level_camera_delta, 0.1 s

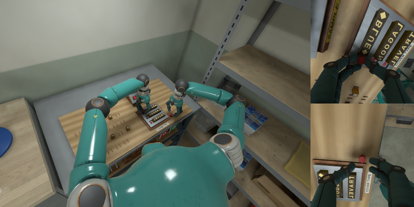R 216 741 594, 0 100 1, 72 0 -69, 31, tips 0 -25 145, 12 24 146, -12 23 146. L 26 750 588, 10 99 -12, 85 -15 -50, 9, tips 0 13 145, 12 -17 147, -12 -9 144. Base. Camera 1657, 10 75 66, 99 -14 0

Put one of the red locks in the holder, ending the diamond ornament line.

R500500500t500500500i500500500m500500500 L498504502500500500491t500495498i500510496m500500500 B500500500
